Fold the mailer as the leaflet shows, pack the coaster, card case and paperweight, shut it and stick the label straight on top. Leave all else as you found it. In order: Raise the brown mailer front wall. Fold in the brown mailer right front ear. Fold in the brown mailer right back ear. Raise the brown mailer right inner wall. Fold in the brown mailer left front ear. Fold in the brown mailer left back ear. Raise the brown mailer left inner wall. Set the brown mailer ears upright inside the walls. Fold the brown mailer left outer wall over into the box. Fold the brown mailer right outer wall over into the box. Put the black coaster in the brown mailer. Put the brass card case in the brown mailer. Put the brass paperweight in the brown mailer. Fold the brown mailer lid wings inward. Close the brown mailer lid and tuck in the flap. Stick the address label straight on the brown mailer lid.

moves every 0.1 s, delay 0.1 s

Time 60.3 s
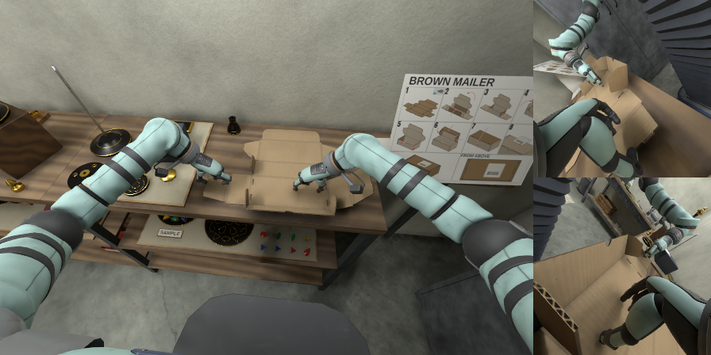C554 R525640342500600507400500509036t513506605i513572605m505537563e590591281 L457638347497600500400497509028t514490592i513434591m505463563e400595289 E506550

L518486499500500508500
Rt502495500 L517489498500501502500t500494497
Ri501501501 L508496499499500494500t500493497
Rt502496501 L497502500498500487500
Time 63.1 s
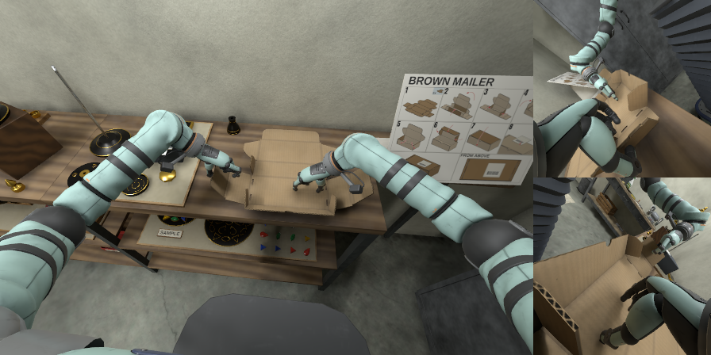C554 R525640342501600507400500509036t513506605i512573605m505537563e590591281 L467628346511599499401511509025t513487591i513434591m505463563e401594290 E506550

Ri501495500 L531479498500500501500
L534484497
Rt503500500 L536489497t500500499e521501511
L537495497e524504509
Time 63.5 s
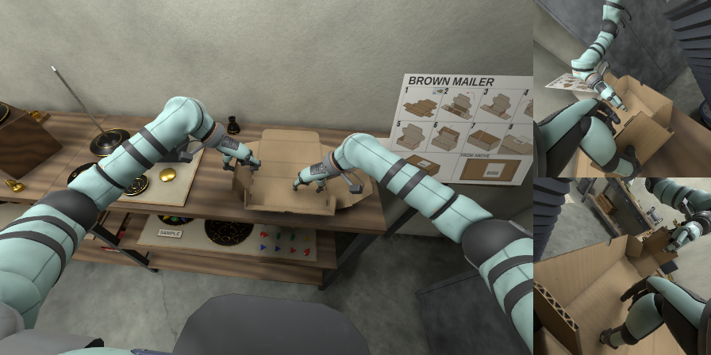C554 R525640342501600507400500509036t513506605i513573605m505537563e590591281 L481620345508600499401508509025t513487591i513434591m505463563e406590297 E506550

L533499498
L508498500
Ri501494500 L481496502
L469498503t501499500
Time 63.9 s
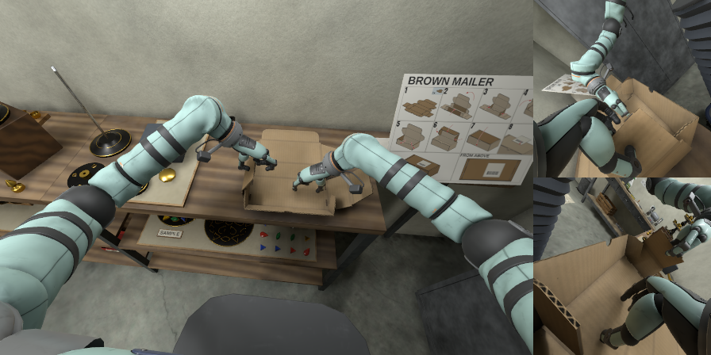C554 R524640342500600507400500509036t513507604i513574605m505537563e589591281 L487619344508600499401508509026t513487590i513434591m505463563e412591300 E506550

L467501503
L467504503
Rt502501500i501493501 L469507503t499500500
L472508503
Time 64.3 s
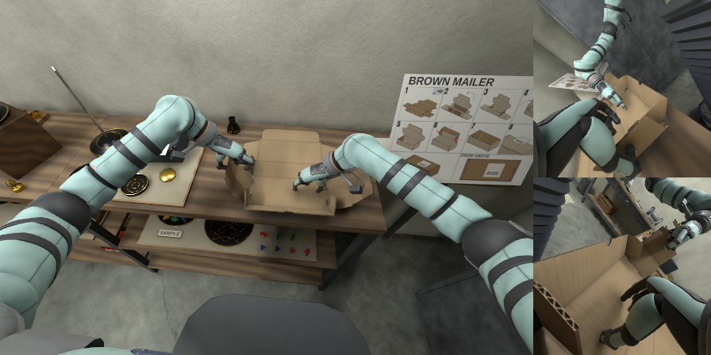C554 R525640342501600507400500509036t513506604i513573605m505537563e590591281 L473620345509600499401509509025t514486590i513434591m505463563e403590296 E506550

L474508503
Rt502501500 L471502503
L470493503
Rt502502501i501492500 L479476503
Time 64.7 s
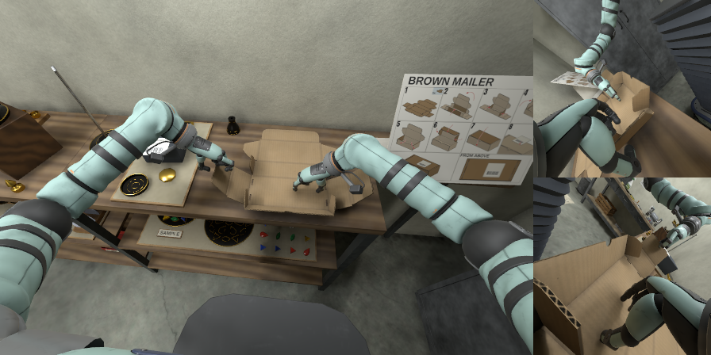C554 R524640342500600507400499509036t513506604i513573606m505537563e589592281 L460622346509600499401509509025t513487590i513434591m505463563e397589291 E506550

L491464501
L498473500
hold
L502498501
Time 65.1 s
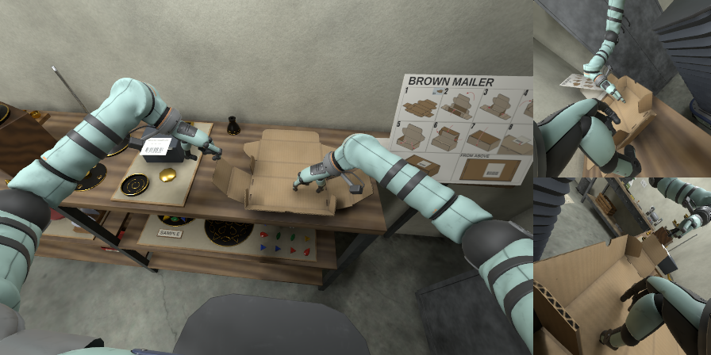C554 R525640342500600507400499509036t513506604i513572605m505537563e590592281 L455612347509600499401509509025t513487590i513434591m505463563e392583292 E506550

Rt503503500
R505510499t502500500i501496500 L504500502t500499500i500503500
R505505499t502493501i501503501 L513503510501500502500t501497500i501505500e514505509
R504498499500500500500t503486500i502510501 L523506518502500503500
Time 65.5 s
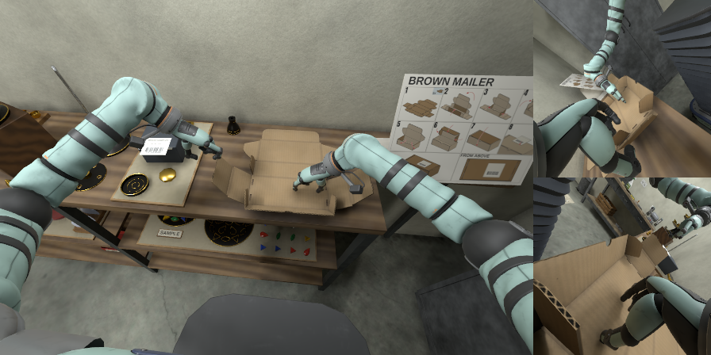C554 R525640342500600507400500509036t513507604i513573605m505537563e590591281 L456612348509600499401509509024t513486590i513436591m505463563e392582293 E506550

R501494501502500500500t503481498i502514499 L529507522503500503500t501497500i501505500
R496491502504500500500t500487497i501514497 L529507522504500503500i500504500
R491492503506500499500t498494499i499507498 L527507520504500503500t500498500
R488495505508500499500 L525508519504500503500t500497500
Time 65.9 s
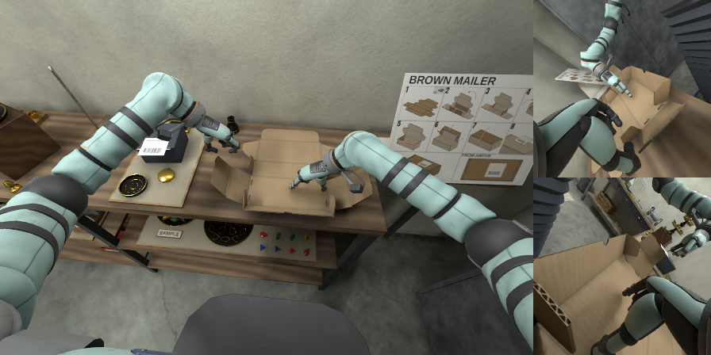C554 R523638342501599511400500509060t515490603i514587605m505537563e590591279 L467616357504600502401504510018t514483590i514442591m505463563e403584298 E506550

R487498506508500499500i499501500 L523511517503500503500t500499500
R487499507508500500500 L522514515503499502500t500496499i501505498m500500499
R488499507508500500500 L520517512t500499500i500500501m500501500
R488499507508500499500 L517519510t500497500i500502500
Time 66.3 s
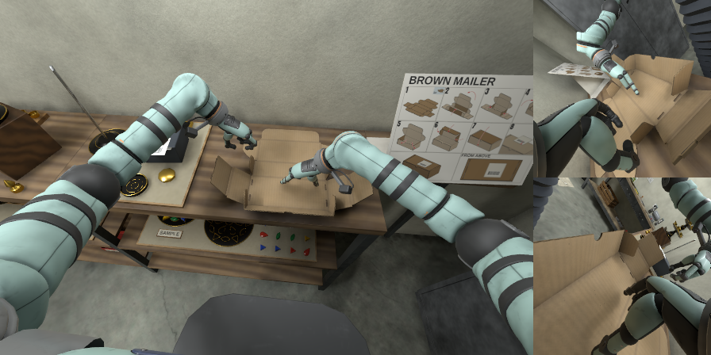C554 R518638346502597522400500509062t513489603i513588604m505537563e587592281 L477621365500600506400500510013t514480590i515444591m505463562e416583305 E506550

R487499507508500499500t500501500 L515520508t500500501i499498501
R488500506508500499500 L513519506501500500500
R493505504 L508516503i500498500m500499500
R498511501502500500500 L502513500i500499500
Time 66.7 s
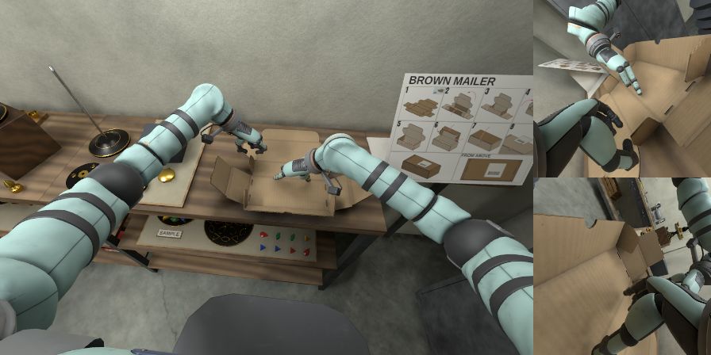C554 R513638350503594533400500509060t513490603i513588604m505537563e583594281 L484631368500600506400500510013t514479590i514443592m505464563e426585306 E506550

R501513500 L500511499
R500512500 L500510498
R501511500 L500506499
L500502501
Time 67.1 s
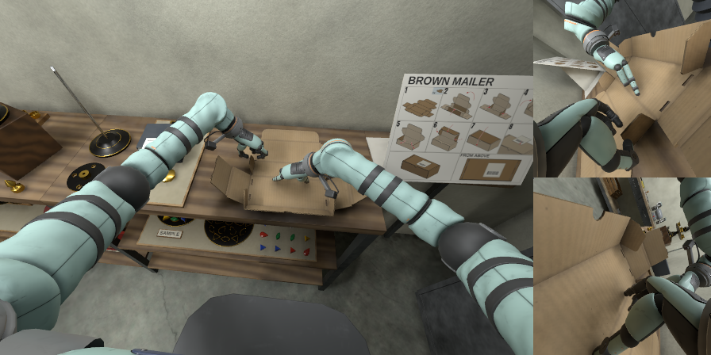C554 R512641351503594535400500509061t511489603i511588604m505537563e581596282 L484636369500600507400500510014t514479591i514442592m505463563e428586307 E506550

hold
Ri503502500
Rt503502501
Ri504502500
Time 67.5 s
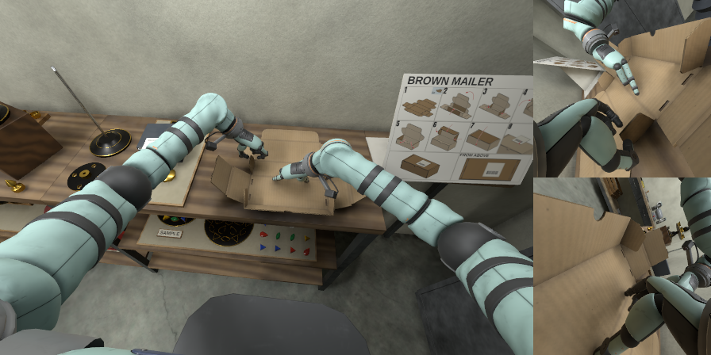C554 R512641352503594535400500509062t511488602i511588604m505537563e581596282 L484636370500600507400500510014t514479591i514442592m505463563e429586308 E506550

R502510502499500500500t504502501i504502500 L499500501
Rt504503501 L499500502
Rt504504501i504501500
Rt504504501i504501500 L500499501
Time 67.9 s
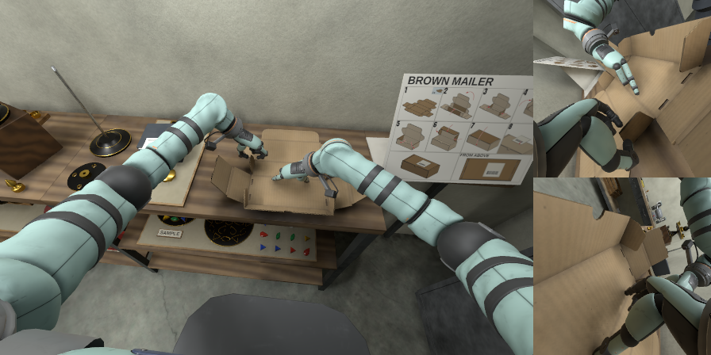C554 R513641352503594534400500510063t511488602i512590603m505537563e581596282 L484636370500600507400500510014t514479591i514442592m505463563e429586308 E506550

Rt505504501
Ri505500501
R501510500t505505501 Lt501495500i501505500
R501510500
Li500505500
Ri504498501 Li500505500
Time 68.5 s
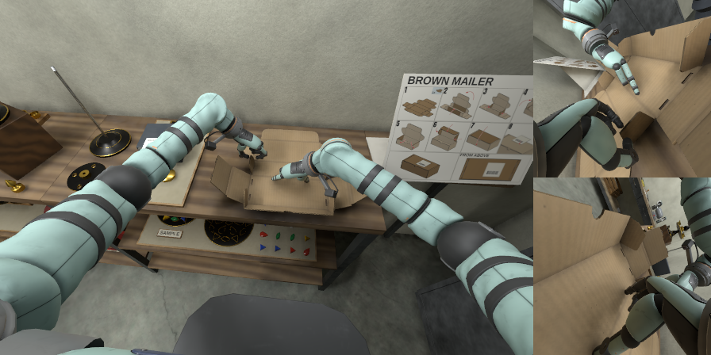C554 R513641352504594534400500510063t512489603i513591603m505537563e581595282 L484636370500600507400500510009t515476591i515446592m505463563e429586307 E506550

Lt500499500i500505500
Ri504497502 Lt500498500i501505500
Lt500498500i501505500
Ri504496502 Lt500497500i501505500
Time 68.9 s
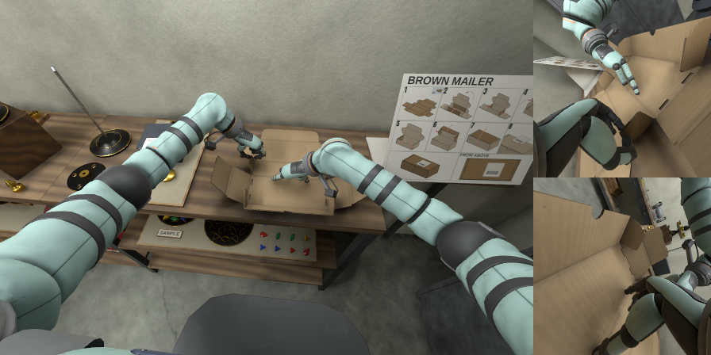C554 R513641352504594534400501510063t512489602i513591603m505537563e581595282 L484636370500600507400500510004t515474591i515451592m505463563e429586308 E506550

Rt505505501 Lt500496500i501505500
Lt500496500
Ri504496502 Lt500496500
Lt500498498i500503498
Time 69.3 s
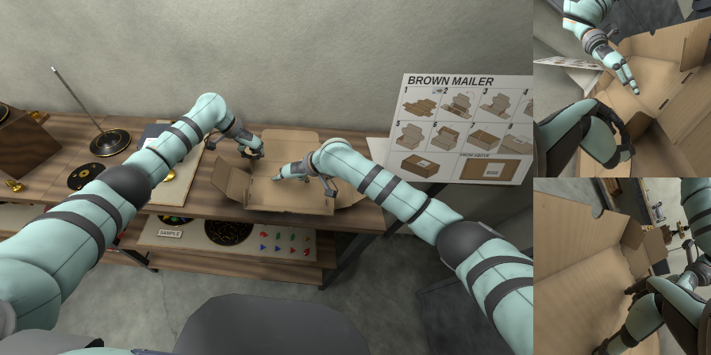C554 R513641352504594534400500510063t512488602i513590603m505537563e581595282 L484636370500600507400500510000t515470591i516456592m505463563e429586307 E506550

Lt501493495i501508494m500500497
Ri504495502 Lt501489493i502512491
Lt502488493i503512491
Lt502487493i503513491m500500497
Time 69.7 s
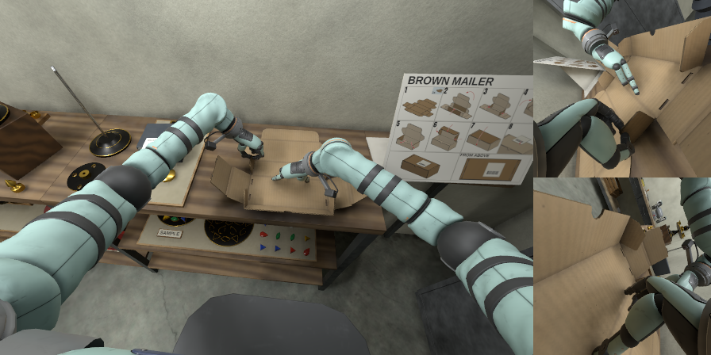C554 R512641352504594534400500510063t512488602i513590603m505537563e581595282 L484636370500600507400500510000t515469590i516457592m505463560e429586307 E506550

Rt506505501
Ri504494503 Lm500500497
Lm500500497
Ri504493503 L499498500
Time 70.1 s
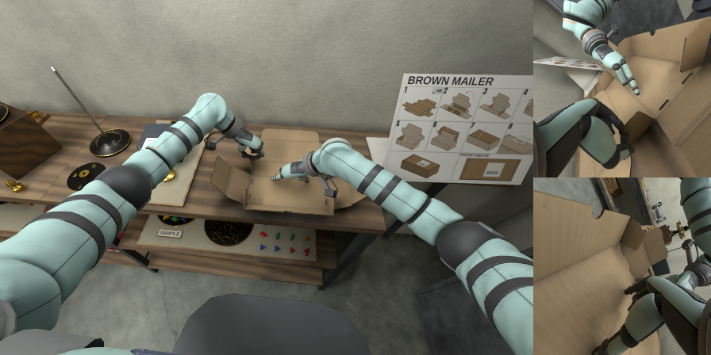C554 R512641352504594534400500510063t512488602i513591603m505537563e581595282 L484636370501600507400500510000t515469590i516457592m505463557e429586307 E506550

L501494495503500500500
L501490489506500500500m500500498
L500489485507500499500
L499491482507500499500
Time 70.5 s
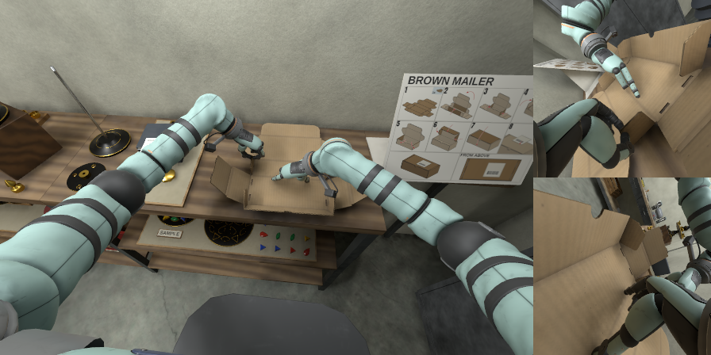C554 R512641352504594534400500510063t513488602i513590604m505537563e581595282 L484634367500599512400499510000t515468590i516457592m505463555e424588305 E506550

Ri503493503 L499494481507500499500
L499497480507500499500
Ri502493503 L498500479507501499500
Rt505506501 L498504479507501500500
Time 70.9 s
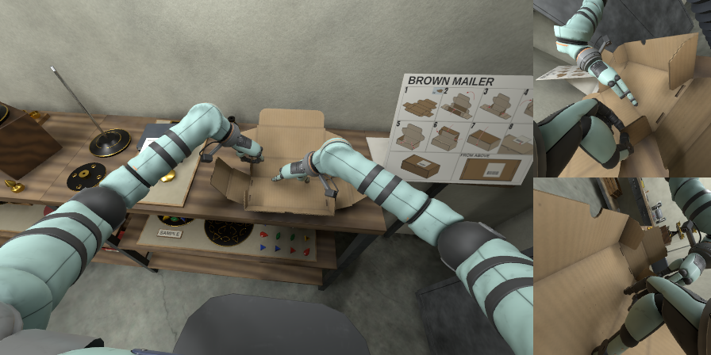C554 R512641352503594534400500509063t513488602i514590604m505537563e581595282 L484631360502597523400500509000t514468590i516457592m505463554e415593299 E506550

Ri501492503 L499507480507500500500
L499510481506500499500
L498512483506500499500
L498513486506500500500
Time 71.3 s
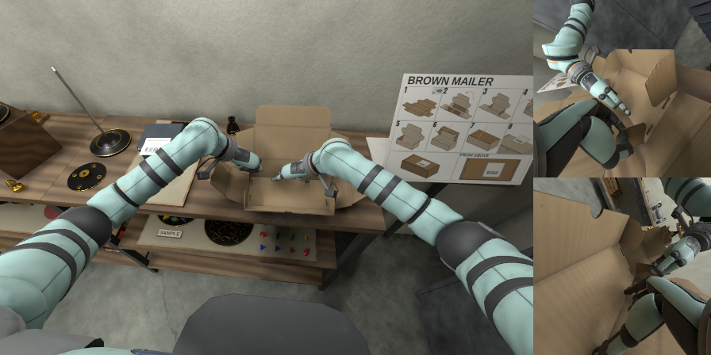C554 R512641352503594534400500509063t512488602i513590604m505537563e581595283 L483632353503594534400500509000t514468590i516457592m505463554e409599292 E506550

L499510492
Ri502492503
hold
hold
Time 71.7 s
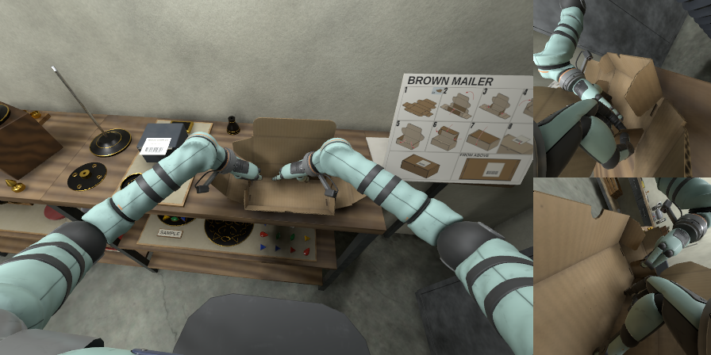C554 R512641352503594535400500509062t512488602i513589604m505537563e581595283 L483635349503592539400500509000t515469590i516457592m505463554e407602287 E506550

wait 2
R502499499t503514504i501492502
R503487497498501501500t502514503i500489501
R509475491493506507500t500511502i500489501 L500502501
R516467484488512513500i499496500
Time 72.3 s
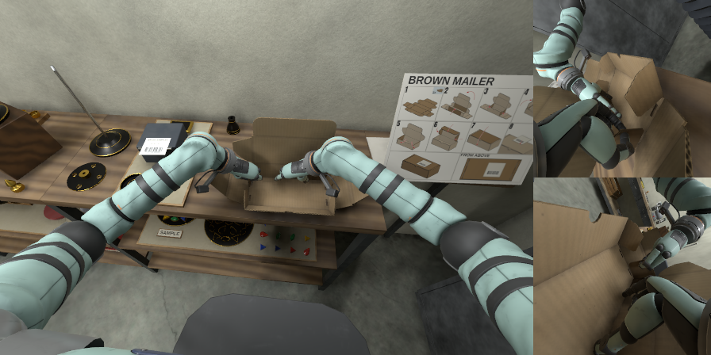C554 R513639351503594533400500510049t514498605i513581606m505537563e583595282 L483635349503592539400500509000t515469590i516457592m505463554e407602286 E506550

R521465480484515516500t499507500i500493500m500500499
R522467480482516518500t500523499i501476499m500500498
R521474483482517519500t500502500i500497500m500500499
R519483487482517520500t500493499i500508499m500500501
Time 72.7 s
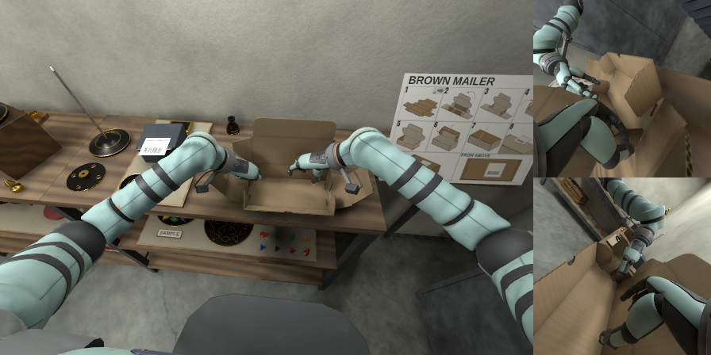C554 R520625342486598514407482532031t513509605i513568606m505537562e595592275 L482635349503592539400500509000t515469590i516457592m505463554e406602286 E506550

R516490490481517520500
R514495492481517519500
R514499494482517519500
R513501495482517519500t500499500
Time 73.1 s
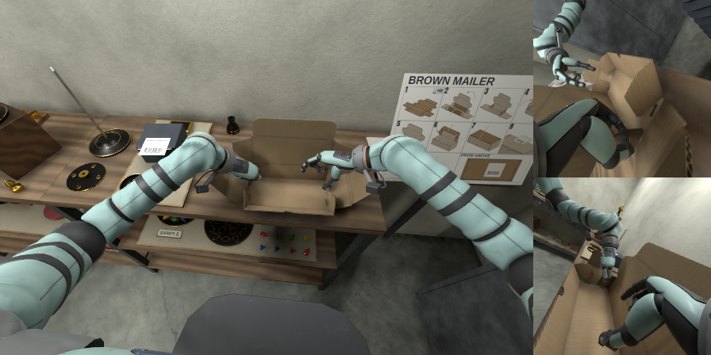C554 R527620337459591494427470561041t513503604i513576605m505537562e602593266 L482635349503592539400500509000t515469590i516457592m505463554e406602286 E506550

R513503496482517519500
R512504496482517518500
R511506496483517518500
R510507496483517519500
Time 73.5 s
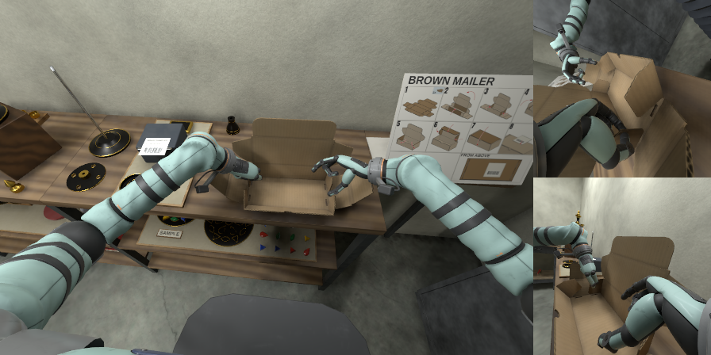C554 R532621335432572486455474585042t513502604i513576605m505537563e605597257 L482635349503592539400500509000t515469590i516457592m505463554e406602286 E506550

R509508497482517519500
R508510497482516518500 Lt502488494i503514490m500499499
R508510497483516518500
R507509496484516518500
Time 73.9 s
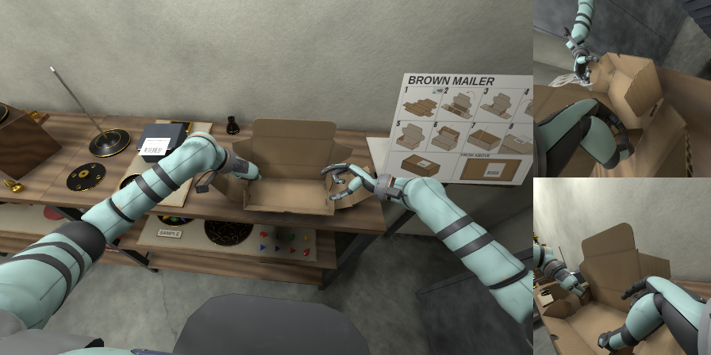C554 R536624334412546490484490598042t513502604i513576605m505537563e605602248 L482635349503592539400500509000t515469590i516457592m505463553e406602286 E506550

R505509497488513514500
R504508498492508509500
R503508499494506506500
R502508499495505505500
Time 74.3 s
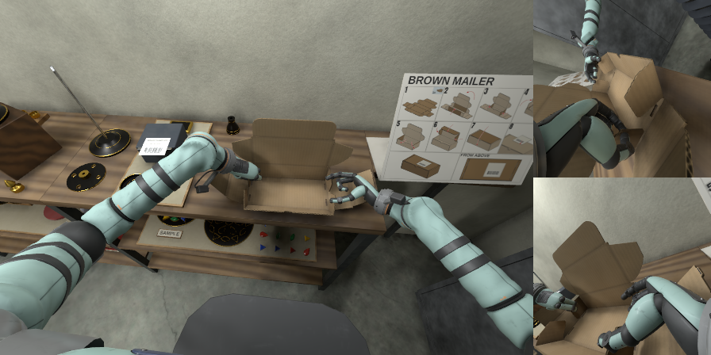C554 R538627334403525501503508600042t513502604i513576605m505537563e603606241 L482635349503592539400499509000t515469590i516457592m505462553e406602286 E506550

R501506499497503503500t497501500
R500504499i498501500
Rt495501500
Rt494501500i496502500
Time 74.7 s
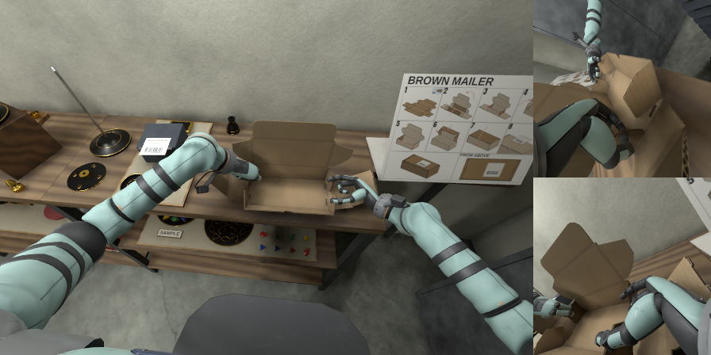C554 R539629334402520505508513599042t517502604i516575605m505537563e602607240 L482635349503592539400500509000t515469590i516457592m505462553e407602287 E506550

Rt494504500i496497500
R499503501499500499500t496510500i497491500
R499503502498500499500t496513500i497489499
R498502502498500500500i498490499
R498502503t494510500i499488500
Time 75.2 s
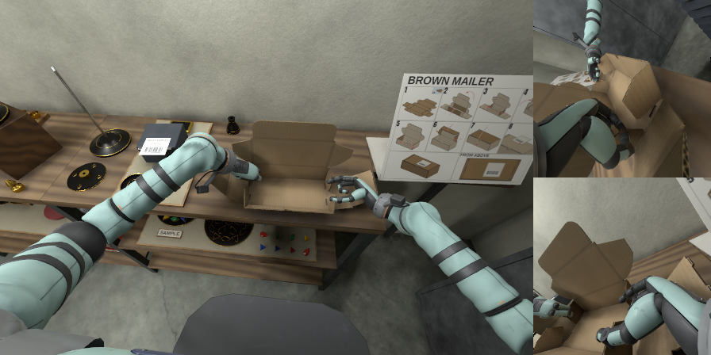C554 R539629335402520505508514599032t518507604i514566606m505537563e602607241 L482635349503592539400500509000t515469590i516457592m505462553e407602287 E506550

R498502503499499500500t494510500i500489500
R497501502t493509500i500490500
R497501502t493510500i500494500
R498502502502500499500t493511500i500497500
